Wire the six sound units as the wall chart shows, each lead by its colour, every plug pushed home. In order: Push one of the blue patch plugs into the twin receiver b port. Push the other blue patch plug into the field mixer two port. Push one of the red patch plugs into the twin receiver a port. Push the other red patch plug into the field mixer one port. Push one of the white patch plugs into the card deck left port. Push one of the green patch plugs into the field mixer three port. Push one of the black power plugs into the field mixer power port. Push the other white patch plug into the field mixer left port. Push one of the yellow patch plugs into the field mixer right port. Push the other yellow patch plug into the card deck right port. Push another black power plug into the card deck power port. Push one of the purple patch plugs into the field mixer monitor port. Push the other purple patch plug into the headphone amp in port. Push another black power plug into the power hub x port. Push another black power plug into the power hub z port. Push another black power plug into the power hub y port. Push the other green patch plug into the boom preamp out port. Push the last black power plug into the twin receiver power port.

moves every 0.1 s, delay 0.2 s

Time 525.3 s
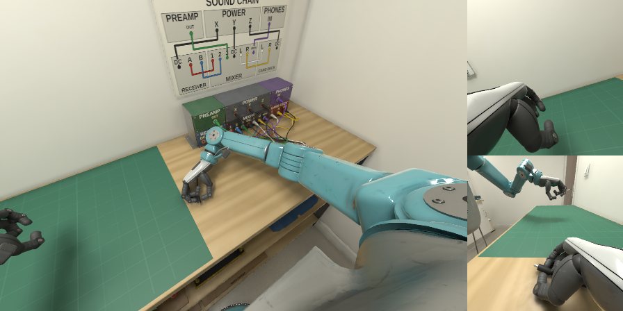C545 R474628323518574435404499472003t518533606i518560608m507543573e544581324 L391598290503588547576529441012t517472607i517434608m506456574e390582183 E467545

Rt500503500
Rt500504498i501494498m500501501
Rt501515491i503484491m500501498
Rt503523483i505476483m500500497
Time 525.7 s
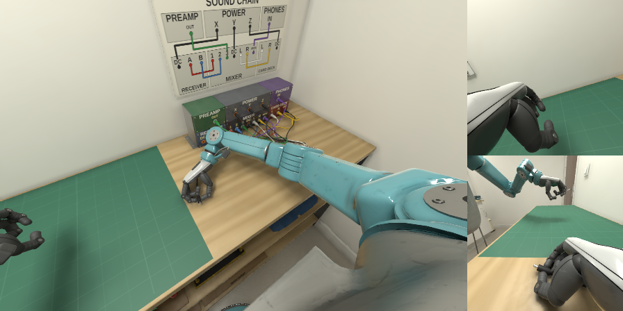C545 R474628323518574435404499472002t518535607i518561608m507543573e544581324 L391598290503588547576529441012t517472607i517434608m506456574e390582183 E467545

Rt503525481i505476482m500500497
R500498499t503526481i505476482m500500497
R500494499m500500497
R500489500t503524483i505477483m500500497
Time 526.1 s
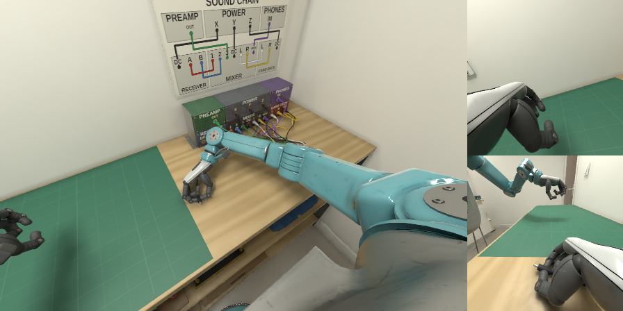C545 R474629323518574435404500472000t519537605i519557606m507544570e544581323 L391598290503588547576529441012t517472607i517434608m506456574e390582183 E467545

R500486501t503520486i504479486m500500497
R500484500t503517489i504482489m500500497
R500484500t502513492i503486492m500500497
R500489500t501511494i502488493m500500497
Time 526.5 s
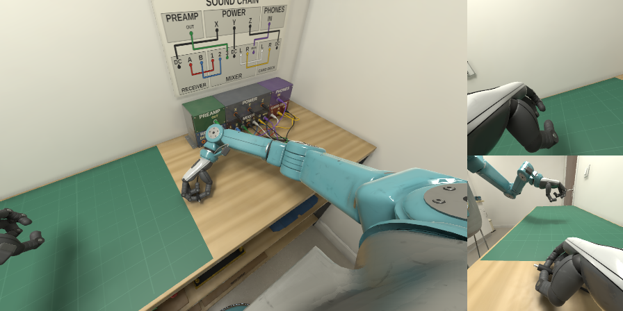C545 R474625323519574435404500472000t518538605i519558607m507544566e546580324 L391598290503588547576529441012t517472607i517434608m506456574e390582183 E467545

Rm500501498
hold
hold
R501494504500501500500
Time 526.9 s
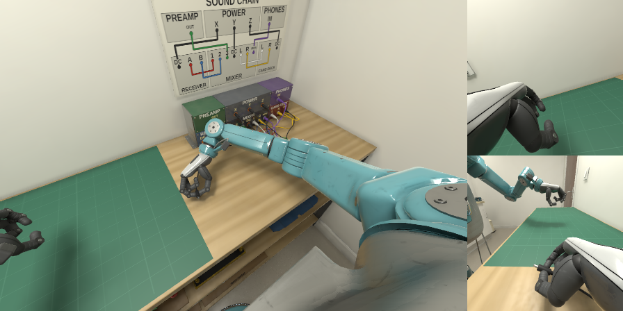C545 R474620323519574435404500472000t518537606i518558607m507544562e547579325 L391598290503588547576529441012t517472607i517434608m506456574e390582183 E467545

R502488508500502500500
R503485511500508500500
R503484512501514500500
R504484513501520501500e534495503
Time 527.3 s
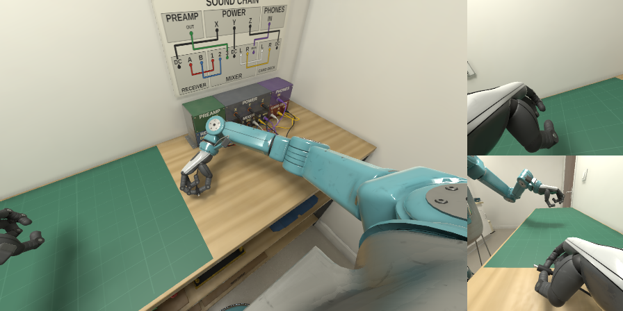C545 R475618325518574435404500474000t518537606i519558607m507545562e547578326 L391598290503588547576529441012t517472607i517434608m506456574e390582183 E467545

R504483514502524501500
R505486514502526501500t502513492i503487492m500500501
R504488514502526501500
R504490514502526501500t502512494i503488493
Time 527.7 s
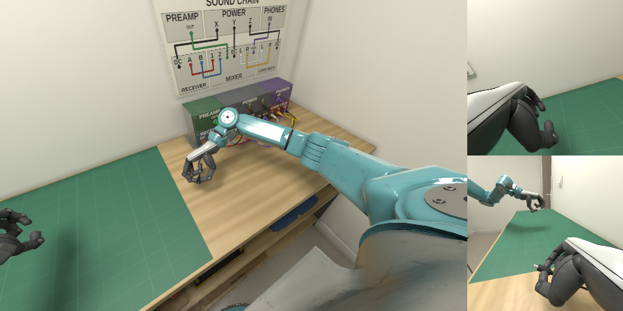C545 R476611330499575434400500501000t518537606i519558607m507545562e561575327 L391598290503588547576529441012t517472607i517434608m506456574e390582183 E467545

R504492514502526501500
R504494513502526500500
R504495513501526500500
R504497513502526500500t502513493i503487492
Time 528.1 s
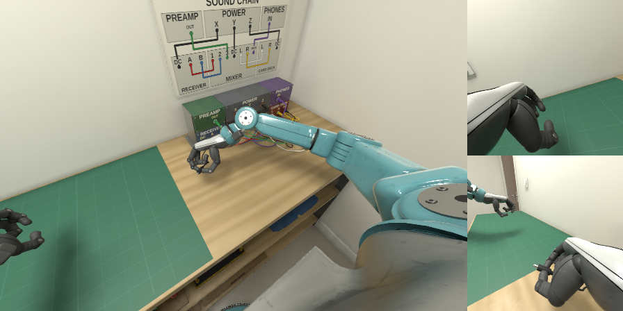C545 R476606337474577442408498539000t518537605i518557607m507545563e576573324 L391598290503588547576529441012t517472607i517434608m506456574e390582183 E467545

R504499513502526500500t502516491i503484490
R504499513502526500500t502519488i504482488
R504500513501526499500t503521486i505480486
R503501514501527499500t503524484i505478483
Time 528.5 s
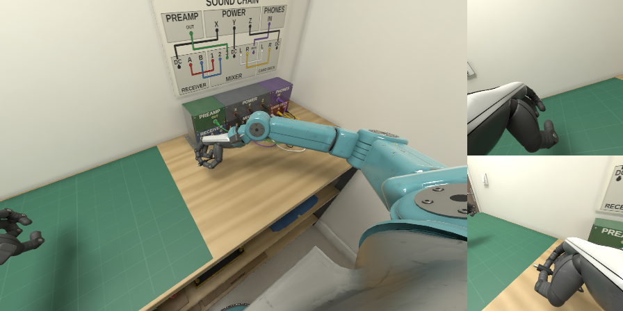C545 R477605343454579459430497571000t519537605i518557607m507545563e585570322 L391598290503588547576529441012t517472607i517434608m506456574e390582183 E467545

R503503515502527499500t504526482i506476481
R503503515502527499500
R502504515502527498500e486518497
R502505515502527498500t504525482e480518499
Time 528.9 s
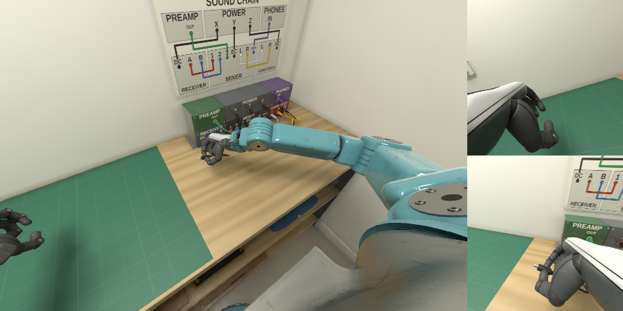C545 R479605350444580481462496592000t518538605i519557607m507545563e586573319 L391598290503588547576529441012t517472607i517434608m506456574e390582183 E467545

R501506515501526498500
R501506515501526498500
R501507515501527497500
R501509515500527497500
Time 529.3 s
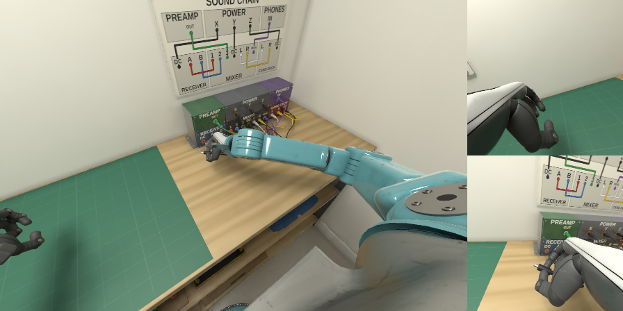C545 R480607357442582505500494600000t518538605i519557607m507545563e579581318 L391598290503588547576529441012t517472607i517434608m506456574e390582183 E467545

R499510515500527497500
R498510515500527497500e460509499
R498510515500526497500
R497510515500526497500
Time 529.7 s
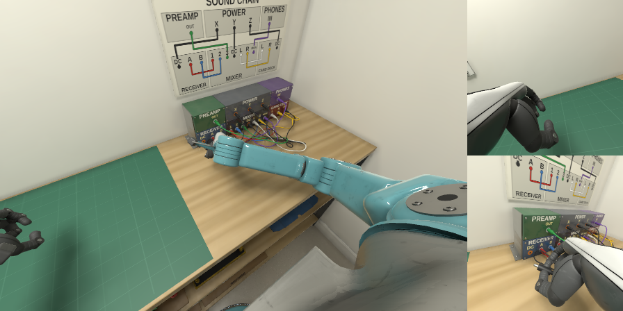C545 R480610364451583527538493592000t518538605i519557607m507545563e565589317 L391598290503588547576529441012t517472607i517434608m506456574e390582183 E467545

R496512516499526497500
R494513518499526497500
R492514518500525498500
R491515519500518498500
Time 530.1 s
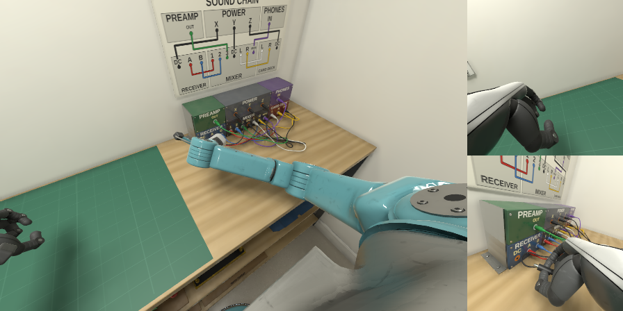C545 R480614371466584541567491574000t518538605i519557607m507545563e547591316 L391598290503588547576529441012t517472607i517434608m506456574e390582183 E467545

R491515519500510499500
R492513516500505499500
R494510512
R496506508
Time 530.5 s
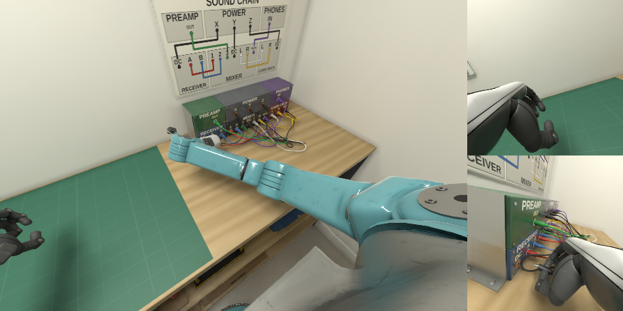C545 R477621380483586549587489549000t518538605i519557607m507545563e529587314 L391598290503588547576529441012t517472607i517434608m506456574e390582183 E467545

R498504505500499501500i506476482
Rt503522485i505478485m500501498
R500501501t502518488i504481488
Rt501515491i503485491m500501498
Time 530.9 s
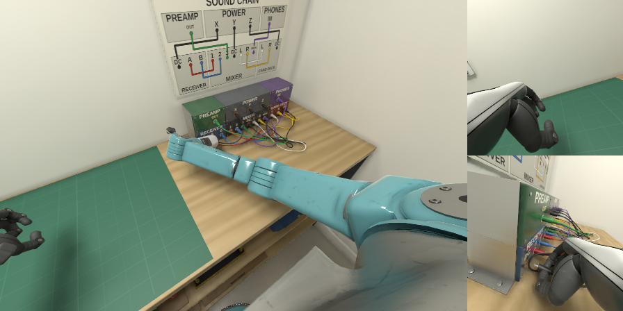C545 R475624384484586549587489548000t518538605i519557607m507545563e524585314 L391598290503588547576529441012t517472607i517434608m506456574e390582183 E467545

Rt501513493i503487492
Rm500500501
hold
hold
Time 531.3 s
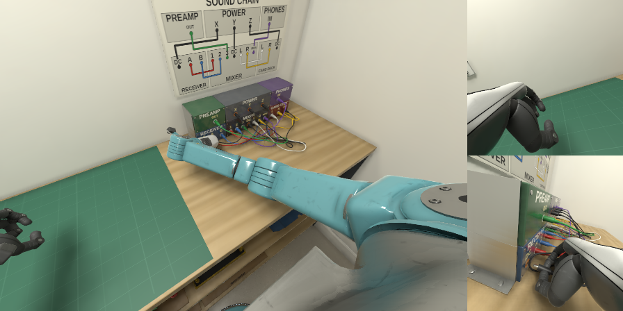C545 R475625385483586549587490548000t518537605i519558608m507546561e525585314 L391598290503588547576529441012t517472607i517434608m506456574e390582183 E467545

R499501500501500498500
R497502501503500495500
R495503502505500493500
R494503502505500492500
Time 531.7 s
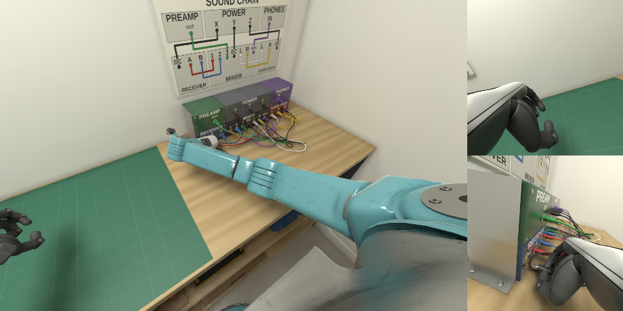C545 R475625385484586549587488548000t518537605i518558608m507546562e524585314 L391598290503588547576529441012t517472607i517434608m506456574e390582183 E467545

R496504502504500493500
R497503503504500495500
R499503503503500497500
R502502503
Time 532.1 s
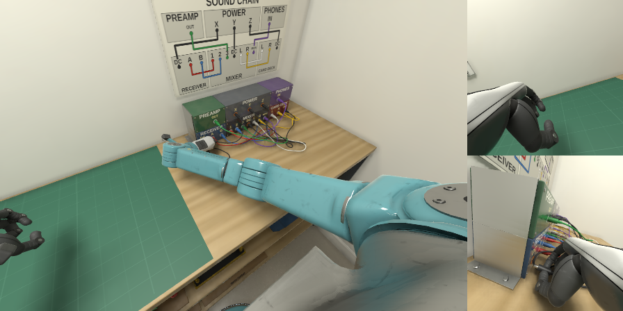C545 R473626386494583555585475547000t518537605i518558608m507546562e517583312 L391598290503588547576529441012t517472607i517434608m506456574e390582183 E467545

R504500503
R505500504
R505500503
R505500503
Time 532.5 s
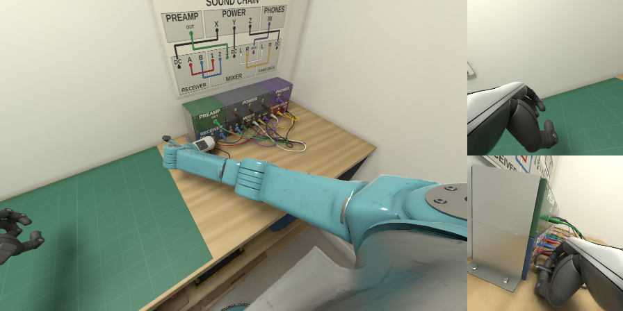C545 R474627387496582557584472546000t518537605i518558608m507546562e516582311 L391598290503588547576529441012t517472607i517434608m506456574e390582183 E467545

R504499502
hold
R500498498499500501500
R499497497498500503500
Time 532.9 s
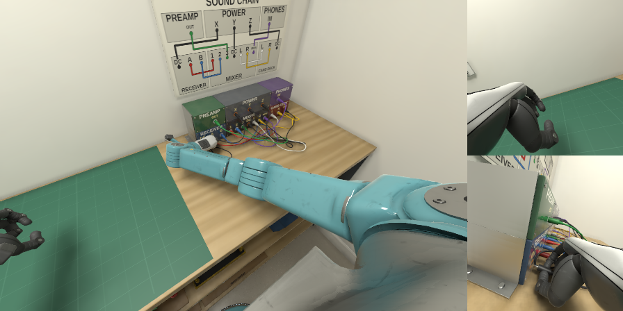C545 R476627388495582557584473546000t518537605i518558608m507546562e518583312 L391598290503588547576529441012t517472607i517434608m506456574e390582183 E467545

R498497496497500504500
R497498496497500504500e506500504
R498497496497500504500
R498497497498500504500
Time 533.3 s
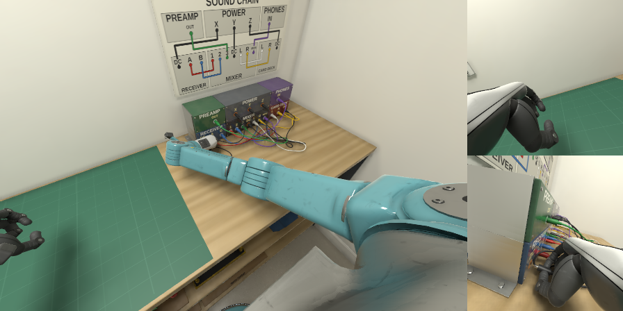C545 R475626387492584554585478547000t518537605i518558608m507546562e520583313 L391598290503588547576529441012t517472607i517434608m506456574e390582183 E467545

R499499498
R500500500499500500500
hold
R500500500
